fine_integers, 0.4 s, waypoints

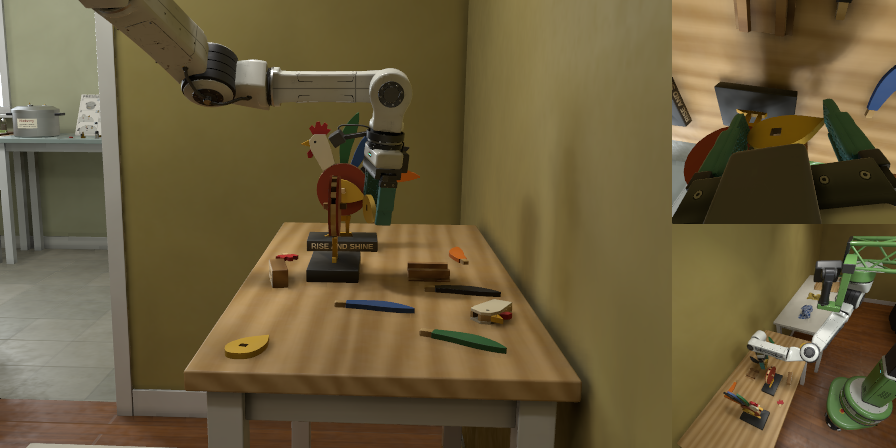R 762 297 939, -10 13 -99, 26 -96 -15, 85. Base. Camera 767 -1060 1175, -6 98 -19, 100 6 0
76162,29693,93870,-29743,-3993,1185,8510,0,0,0

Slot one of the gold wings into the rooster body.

73796,35062,93316,-29662,-496,1073,7566,23,1,1
